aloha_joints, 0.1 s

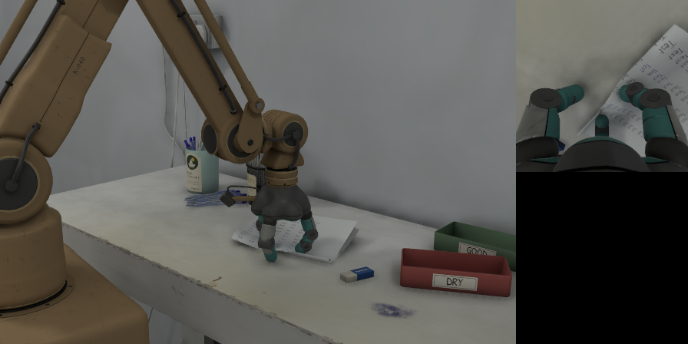R joints 5 33 149 0 90 -31, 500 -43 19, -1 -1 -100, 90 45 -1, 54, tips 0 -38 119, 32 19 119, -32 19 119. Torso joints 44. Camera -186 -910 447, 57 78 -25, 81 -59 0
[0.088, 0.581, 2.597, -0.006, 1.578, -0.550, 0.41, 0.000, -0.038, 0.119, 0.032, 0.019, 0.119, -0.032, 0.019, 0.119, 0.044]

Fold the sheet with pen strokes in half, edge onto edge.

[0.087, 0.588, 2.602, -0.007, 1.581, -0.550, 0.42, 0.000, -0.039, 0.120, 0.033, 0.019, 0.119, -0.032, 0.019, 0.119, 0.044]
